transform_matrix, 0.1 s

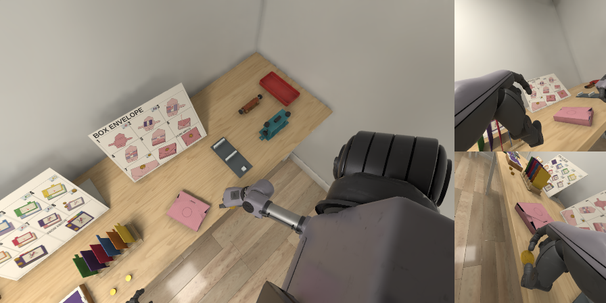R 232 -173 829, 0 0 -100, 86 52 0, 14, tips 15 25 108, 23 65 109, 5 44 65, -12 42 57, -28 40 52. L 329 237 976, 24 -74 -63, -58 41 -70, 37, tips 16 -11 115, 24 -82 116, 5 -44 74, -11 -40 66, -27 -38 59. Base. Camera 188 -50 1768, 18 -33 -93, -87 -49 0
right matrix: -0.516 0.857 0.001 0.232 0.857 0.516 0.004 -0.173 0.002 0.003 -1.000 0.829; gripper: 0.014; thumb: 0.015 0.025 0.108; index: 0.023 0.065 0.109; middle: 0.005 0.044 0.065; ring: -0.012 0.042 0.057; little: -0.028 0.040 0.052
left matrix: -0.776 -0.583 0.243 0.329 -0.537 0.406 -0.740 0.237 0.332 -0.704 -0.627 0.976; gripper: 0.037; thumb: 0.016 -0.011 0.115; index: 0.024 -0.082 0.116; middle: 0.005 -0.044 0.074; ring: -0.011 -0.040 0.066; little: -0.027 -0.038 0.059
base: 0.000 0.000 0.000

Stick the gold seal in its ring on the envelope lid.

right matrix: -0.516 0.857 0.006 0.233 0.857 0.516 -0.004 -0.173 -0.006 0.003 -1.000 0.829; gripper: 0.000; thumb: 0.016 0.029 0.107; index: 0.023 0.061 0.108; middle: 0.005 0.045 0.065; little: -0.027 0.040 0.052
left matrix: -0.776 -0.582 0.243 0.329 -0.537 0.406 -0.740 0.238 0.332 -0.704 -0.627 0.977; index: 0.024 -0.083 0.116
base: -0.003 0.053 -0.021
